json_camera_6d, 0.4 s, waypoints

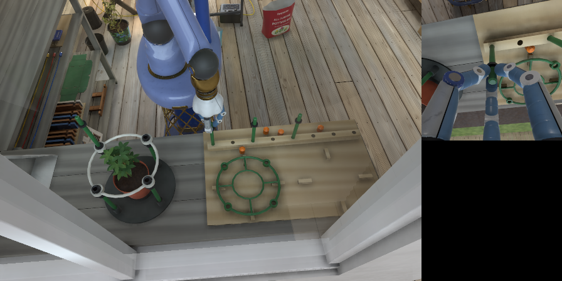R -1 -50 900, 7 53 84, 81 47 -36, 9, tips 0 -11 148, 11 7 148, -11 6 148. Base. Camera 887, -7 -54 -84
{"arm": {"position": [-0.001, -0.050, 0.900], "rotation": [0.586, -0.705, 0.400, 0.807, 0.468, -0.360], "gripper": 0.009, "thumb": [0.000, -0.011, 0.148], "index": [0.011, 0.007, 0.148], "middle": [-0.011, 0.006, 0.148]}, "base": [0.000, 0.000, 0.000]}

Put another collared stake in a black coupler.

{"arm": {"position": [-0.010, -0.064, 0.864], "rotation": [0.592, -0.700, 0.398, 0.803, 0.469, -0.369], "gripper": 0.000, "thumb": [0.000, 0.000, 0.141], "index": [-0.003, -0.001, 0.138], "middle": [0.003, -0.002, 0.138]}, "base": [0.000, 0.000, 0.000]}
